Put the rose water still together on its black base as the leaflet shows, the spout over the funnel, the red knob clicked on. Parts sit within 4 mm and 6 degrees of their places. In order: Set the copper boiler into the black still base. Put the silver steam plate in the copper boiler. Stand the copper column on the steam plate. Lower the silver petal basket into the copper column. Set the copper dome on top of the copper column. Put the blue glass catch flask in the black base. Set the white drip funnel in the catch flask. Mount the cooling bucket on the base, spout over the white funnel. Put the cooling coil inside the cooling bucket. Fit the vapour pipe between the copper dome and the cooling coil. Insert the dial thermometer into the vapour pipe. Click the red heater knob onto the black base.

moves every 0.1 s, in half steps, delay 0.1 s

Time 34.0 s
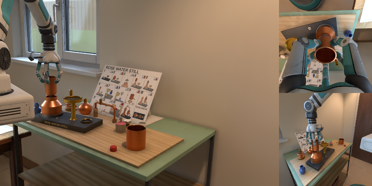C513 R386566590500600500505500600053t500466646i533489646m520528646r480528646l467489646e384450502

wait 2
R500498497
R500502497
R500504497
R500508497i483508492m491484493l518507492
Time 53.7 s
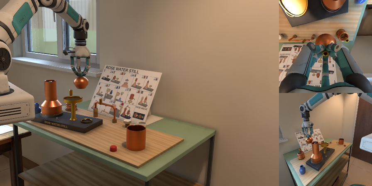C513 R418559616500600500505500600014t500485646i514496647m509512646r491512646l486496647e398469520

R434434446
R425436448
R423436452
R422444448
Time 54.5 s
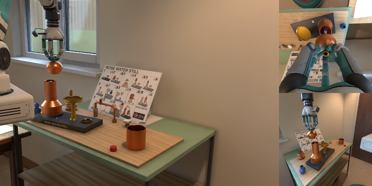C513 R389538593500600500505500600014t500485646i514496647m509512646r491512647l486496647e385447496

R483530480
R495522491
R499510496
hold
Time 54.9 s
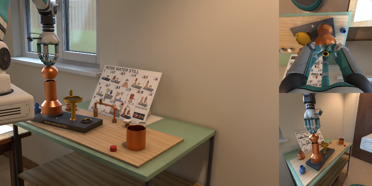C513 R386544590500600500505500600014t500485646i514496647m509512646r491512647l486496647e384446494

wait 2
R500500497
R502504496500500497500t500510495i484504490m489488490r511487490
R502506496
R499508496500500497500
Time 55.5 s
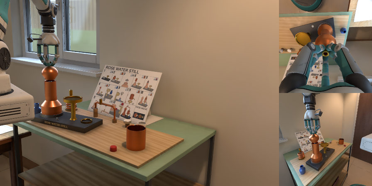C513 R386545590500600500505500600014t500485646i514496647m509512646r491512647l486496647e384446494

R499508496
R500508497
R502508496
R502508496
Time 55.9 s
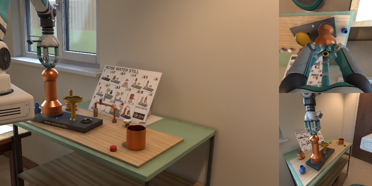C513 R386547590501600500505500600014t500485646i514496646m509512646r491512647l486496647e384446495

R500506497m489489491
hold
hold
hold
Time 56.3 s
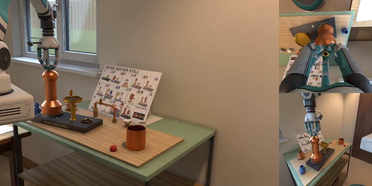C513 R386549590501600500505500600014t500485646i514495646m509512646r491512647l486496647e384446495

hold
Rt500507496i488504493m492491494r508490493l513504493
Rt500503499i496501498m497497498r503497498l504501498
Rt500499500i501500500m500501500r500501500l499500500
hold
Rt500499500m500500499r499500500l499500500
Ri500500499m500500499r499500499
Rt500497499i503499499m501502499r498502499l497499499
Rt500493499i507497499m504506499r496506499l492497499
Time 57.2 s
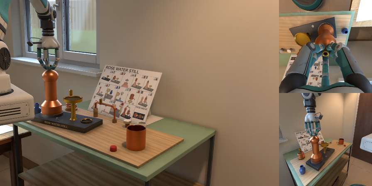C513 R386549590501600500505500600018t500483647i516495647m510514646r490513647l484495648e384446495

Rt500492500i509497500m505507500r496507500l492497499
Ri506498501m504505501
hold
hold
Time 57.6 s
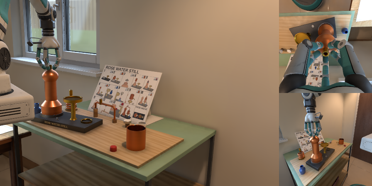C513 R386549590501600500505500600034t500475647i524492647m515520646r486520646l476493646e384446495

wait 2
R500482497t500497500i503499500m502503500r498503500l497499500
R499464496t500496500i504499500
R495442497l497499500
R483432499501498502500r499501500
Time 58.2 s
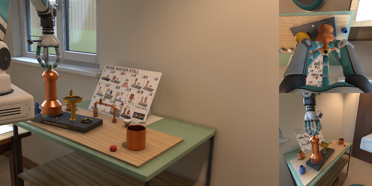C513 R386545590501600500505500600039t500472647i526492647m516522646r484522646l474492646e384446494

R462442501501494504500
R440466506501492510500
R422504513502490512500
R416538519502488512500
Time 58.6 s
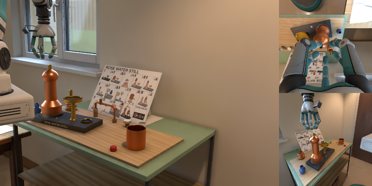C513 R379534591498600501501499600042t500471647i528491647m517523647r483523646l472491646e382445492

R425566526500486513500
R440578538502486512500
R463584552503488513500
R479586559503488513500
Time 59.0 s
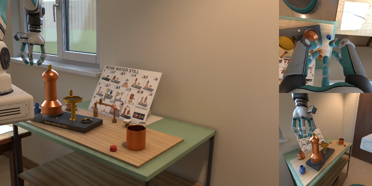C513 R363546597490599500492499600042t500471647i528491647m517523647r483523646l472491646e378450501

R494592555503488513500
R499602543506488513500
R502606527506488513500
R502606514505488512500
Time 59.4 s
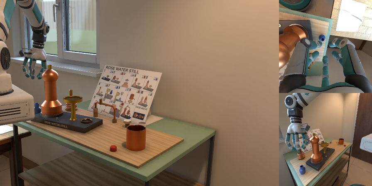C513 R359567609481598501483496598042t500471647i528491647m517523647r483523646l472491646e378462515

R502598506506490510500
R503586503505492509500
R502566499
R502548499
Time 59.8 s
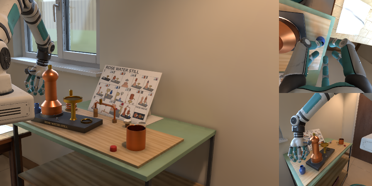C513 R359588611473596501476492597042t500471647i528491647m517523647r483523646l472491646e380472524

R500526497
R500512497
hold
hold
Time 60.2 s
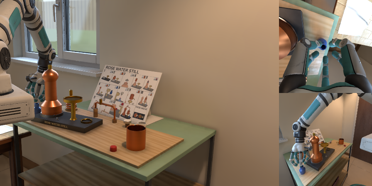C513 R359595612473596501475491597042t500471647i528491647m517523647r483523646l472491646e380476527

hold
R500508497t500504500i496501500m498497500r502497500l503501500
R499518496t500505500i495502500m497496500r503496500l504501500
R499530496t500505500i495502500m497496500l504501500
R500532497t500505500i494502500m497496500r503496500l505501500
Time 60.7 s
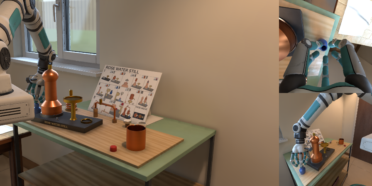C513 R359597611473596502475491597036t500474647i525492647m515521647r485521647l474492647e380477528

R500528497t500505500i494501500m497496500r503496500l505501500
R500518497t500505500i494501500m497496500r503496500l505501500
R500508497t500505500i494502500m497496500r503496500l505502500
Rt500505500i494502500m497496500r503496500l505502500
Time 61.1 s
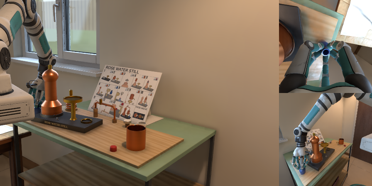C513 R359604611473596501475492597025t500480647i519494647m512517647r488517647l480493647e380480530

Rt500502499i497501498m499498499r501498499l502501499
Rt500505497i491503495m495493496r504494496l507502496
Rt500509494i486504491m491488491r508489492l513504492
Rt500511494i483505490m490486490r509487491l515505491
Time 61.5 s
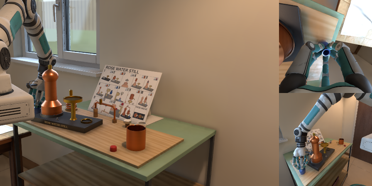C513 R360604612473596502475491597021t500482647i517495647m511515647r489515647l481494647e380481530

hold
Rm491488492l513505493
R497498497l513504493
R499484496
R500466497
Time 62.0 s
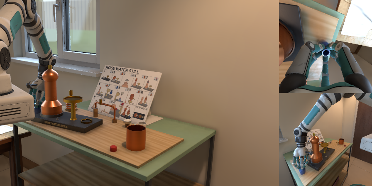C513 R360604612473596502475491597020t500482646i517495647m511515646r489514646l482494645e380481530

R504442499
R507424499r510489492
R512406505500504500500
R520400512500506497500
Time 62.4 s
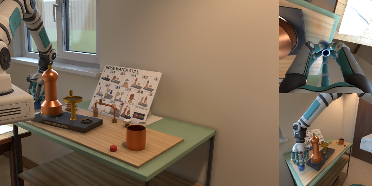C513 R360593612473596502476491597020t500482646i516495647m510514646r489514646l483494645e381475526

R535402520499508496500
R549414527499508496500
R565436537499508496500
R577456542499508496500
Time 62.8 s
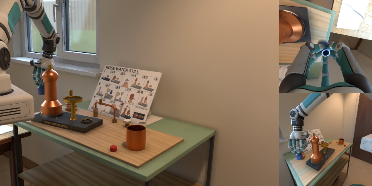C513 R367574616475597503481492598020t500482646i516495647m510514646r489515646l483494645e383469522

R587468529499508498500
R593472508500508500500
R593474477502508499500
R588474452502508499500i485504491r511489492l512503494
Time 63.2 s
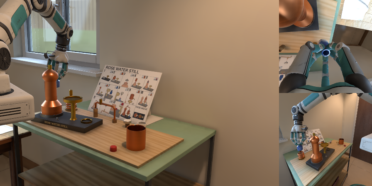C513 R386566623477597504486493599020t500482646i516495647m510514646r489515646l483494645e390472524

R579474433502508499500
R572476421500508500500
R567478415500508500500
R564478412499508498500
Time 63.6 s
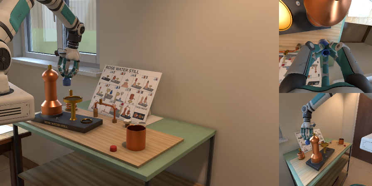C513 R403562611477597506492492599020t500482646i516494646m510514646r489515646l483494646e397462514

R561480411499508498500
R561482411500508500500
R564482412500508500500
R567482412497508500500
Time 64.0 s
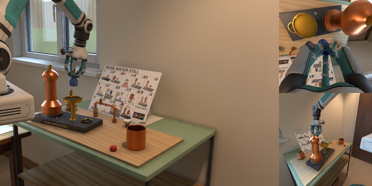C513 R417558593478597508498492600020t500482646i516494646m510514646r489515646l483494646e400452501

R568486416497508500500
R566490420500508500500
R560504428500508500500
R549522437499508498500
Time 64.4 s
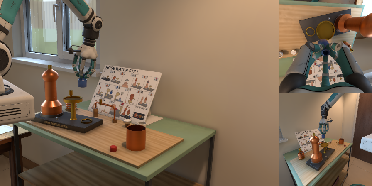C513 R431555575478597509504492600020t500482646i516494646m510514646r489515646l483494646e403446490

R534550453499508498500
R518574469500508500500
R504592481498508501500
R495598488498508501500
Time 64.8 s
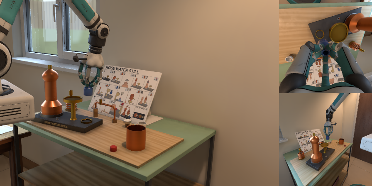C513 R439565566478597510510492599020t500482646i516494646m510514646r489515646l483494646e407447489

R489592496503506503500
R486580499504502505500
R489560499
R492542499501500502500
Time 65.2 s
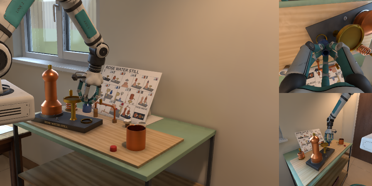C513 R437585565476596511515492599020t500482646i516494646m510514646r489515646l483494646e412453497

R494522500
R497510500
hold
hold
